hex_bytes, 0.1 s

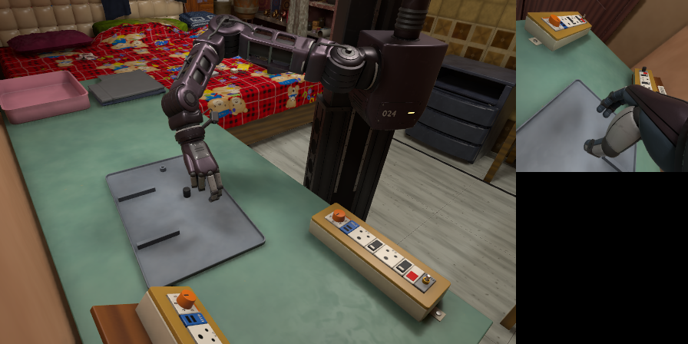R -93 472 582, -1 100 -2, 54 -1 -84, 44, tips 12 11 104, 20 67 105, 5 68 105, -8 34 55, -18 33 50. Base. Camera 568, 3 58 81, 100 -4 0

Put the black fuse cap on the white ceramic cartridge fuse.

7DB6B986E80D80680F74D800800800800800800800800800800800800800800800800800800
